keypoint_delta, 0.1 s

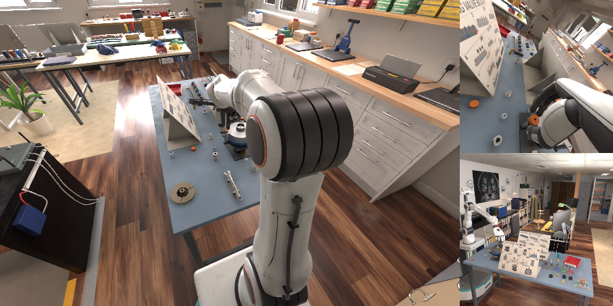R -25 521 686, 0 100 0, 16 0 99, 33, tips 20 38 177, 34 91 178, 9 93 178, -14 59 82, -31 58 75. Base. Head -22 45. Camera 689, 0 71 71, 100 0 0

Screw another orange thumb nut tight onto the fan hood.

R500500500500500496501500505t501501500i500501500m500501500r500499504l501498508 B500500500
